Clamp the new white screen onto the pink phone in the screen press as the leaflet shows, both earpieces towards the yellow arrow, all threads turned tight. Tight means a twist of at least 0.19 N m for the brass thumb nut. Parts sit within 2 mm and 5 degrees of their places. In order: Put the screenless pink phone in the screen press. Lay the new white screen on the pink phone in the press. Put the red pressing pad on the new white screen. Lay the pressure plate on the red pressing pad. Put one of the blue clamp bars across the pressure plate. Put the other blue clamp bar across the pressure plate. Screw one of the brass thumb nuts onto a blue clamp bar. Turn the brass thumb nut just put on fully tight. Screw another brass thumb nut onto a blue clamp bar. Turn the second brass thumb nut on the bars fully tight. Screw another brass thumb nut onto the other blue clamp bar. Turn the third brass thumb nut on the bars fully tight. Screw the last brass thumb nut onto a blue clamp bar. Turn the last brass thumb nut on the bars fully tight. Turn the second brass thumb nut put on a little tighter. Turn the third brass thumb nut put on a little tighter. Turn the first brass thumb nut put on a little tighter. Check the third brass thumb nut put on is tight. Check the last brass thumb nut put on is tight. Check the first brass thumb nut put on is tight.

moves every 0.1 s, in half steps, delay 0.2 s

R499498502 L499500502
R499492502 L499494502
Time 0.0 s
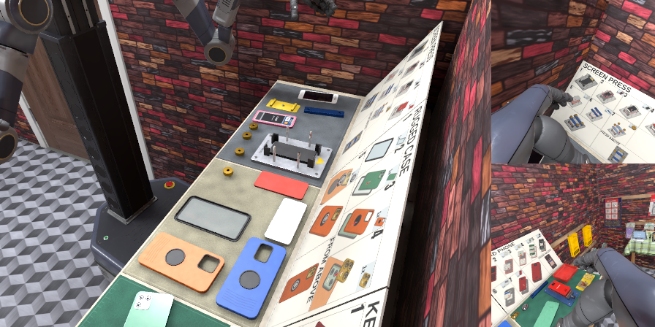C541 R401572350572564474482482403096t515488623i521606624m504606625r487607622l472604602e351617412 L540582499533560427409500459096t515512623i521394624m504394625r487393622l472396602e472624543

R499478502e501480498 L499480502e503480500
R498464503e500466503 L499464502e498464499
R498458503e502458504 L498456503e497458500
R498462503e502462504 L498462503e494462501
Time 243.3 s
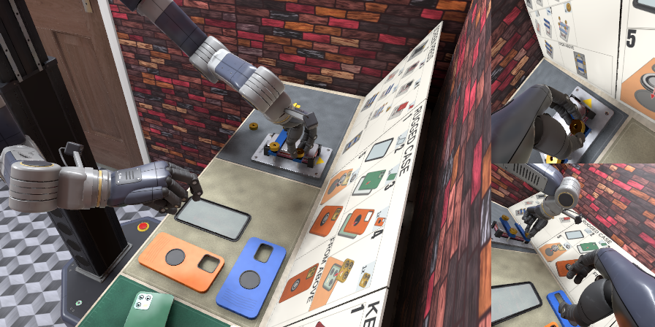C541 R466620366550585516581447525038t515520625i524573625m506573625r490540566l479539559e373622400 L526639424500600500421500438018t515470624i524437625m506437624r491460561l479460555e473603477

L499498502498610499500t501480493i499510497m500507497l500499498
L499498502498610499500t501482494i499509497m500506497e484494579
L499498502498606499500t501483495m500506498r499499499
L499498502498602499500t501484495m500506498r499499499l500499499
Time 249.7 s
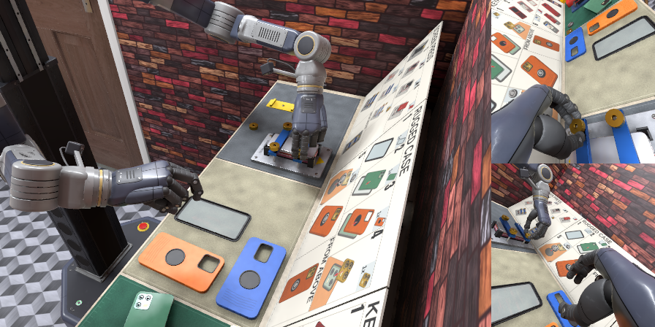C541 R466620366550585515581447525038t515520625i524573625m506573625r490540566l479539559e373622400 L527639424500600501531499595017t516469624i524436625m505437624r490457556l478458551e485587498

hold
hold
Lt500482494i499510497m500508497
Lt500492498i499504499m500504499
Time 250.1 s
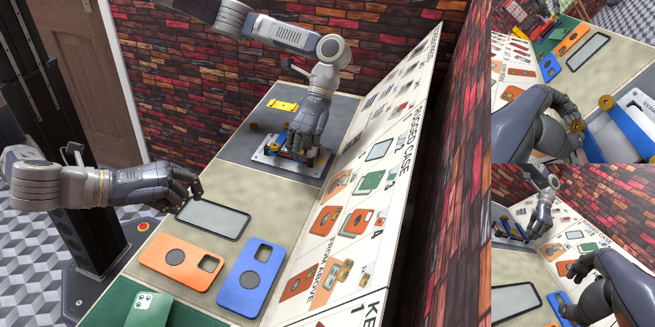C541 R466620367550585515581447525038t515520625i524573625m506573625r490540566l479539559e373622400 L527639424500600499553501585017t515469624i523437625m505437624r490457556l478458551e486585495

Lt500501500i500499500m500499500
Lt500502500i500498500m500498500
Lt500502500i500497500m500497500
Lt500503500i500496500m500496500
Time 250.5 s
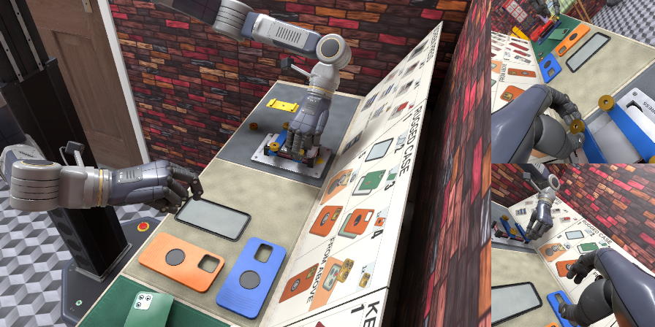C541 R466620366550585515581447525038t515520625i524573625m506573625r490540566l479539559e373622400 L526639424500600500553501585020t515471624i523436625m505436625r490457556l478458551e486585495

Lt500508500i500492500m500492500r500502502l500501501
Lt500508500i500493500m501492500r500502506l500501503
Li500494500r500500505l500501503
Lr500501504l501502506
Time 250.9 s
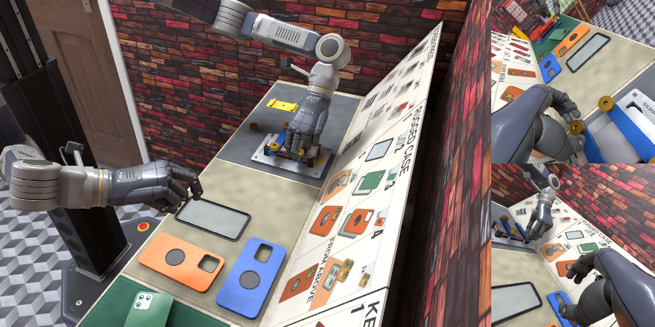C541 R466620366550585515581447525038t515520625i524573625m506573625r490540566l479539559e373622400 L526639424500600500553501585032t515477624i524430625m505430625r490458557l478459551e486585495

Lr500500502l500501503
L499480502501500498500r500500502l500500503e505488506
L498456503500500497500r500500502l500500502e506482516
L486450520495496487500r500500502e489498551
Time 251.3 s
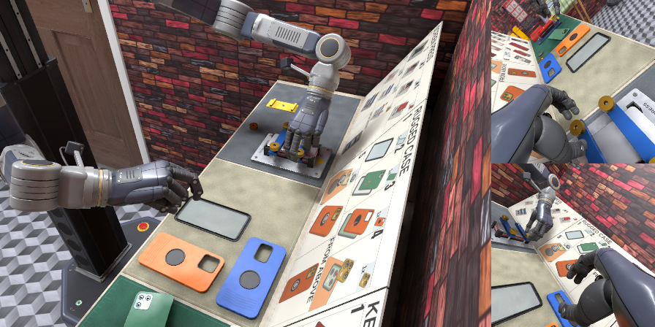C541 R466620366550585515581447525038t515520625i524573625m506573625r490540566l479539559e373622400 L526639424500600500553500585040t515481624i524426625m506426625r490459562l478461557e486585495

L471458541488492475500r500500502
L461466556486490468500r500500502l501500501
L454472566482486463500
L450478572477482460500
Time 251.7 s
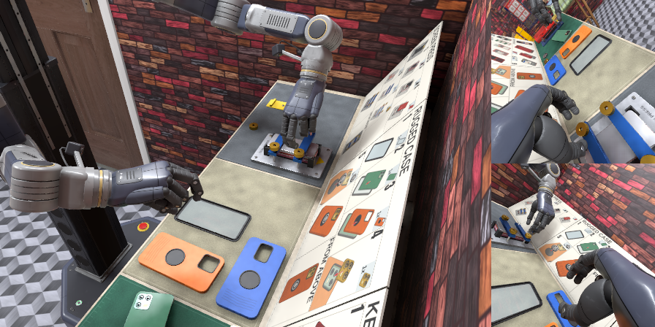C541 R466620366550585516581447525038t515520625i524573625m506573625r490540566l479539559e373622400 L523629430513599495549498587040t515481624i524426625m506426625r490459564l478461559e479588512

L446484577477476470500e360568575
L445490581482472487500e361556549
L450500582492470511500e396532530
L454510583503472534500
